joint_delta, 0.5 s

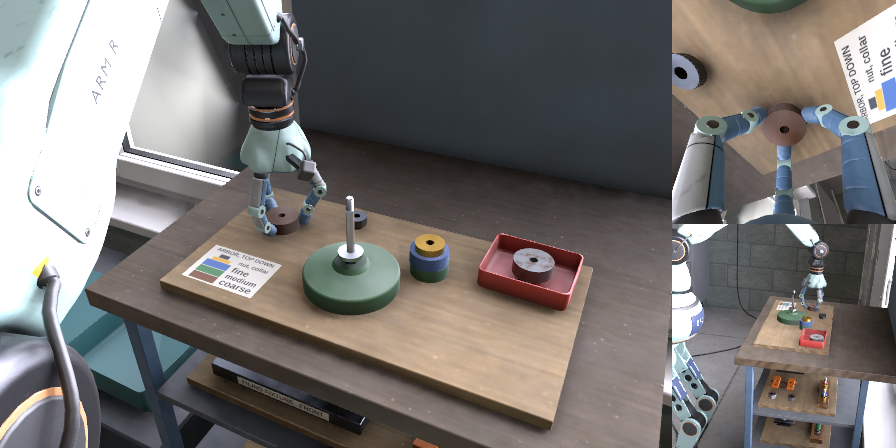R joints -19 42 86 -4 45 -98, 528 187 32, 0 0 -100, -49 87 0, 45, tips 0 -30 146, 27 15 146, -26 15 146. Torso joints 285. Base. Camera -65 -233 494, 73 40 -55, 47 -88 -3

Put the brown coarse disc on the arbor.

R528399562507537466485t500514495i483491493m516489493 B500500500
